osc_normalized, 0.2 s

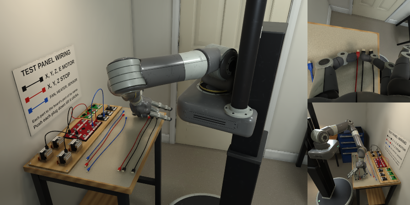R 436 -111 18, -1 -61 -80, -96 -22 19, 9, tips 0 -17 158, 30 122 159, 0 15 160, -30 125 157. Base. Camera -155 898 694, 43 -78 -45, -88 -48 -1

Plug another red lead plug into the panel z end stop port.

[0.001, -0.006, -0.044, 0.000, 0.000, 0.000, 0.88, 0.000, 0.000, 0.000, 0.000, 0.000, 0.000, 0.000, 0.000, 0.000, 0.000, 0.000, 0.000, 0.000, 0.000, 0.000]
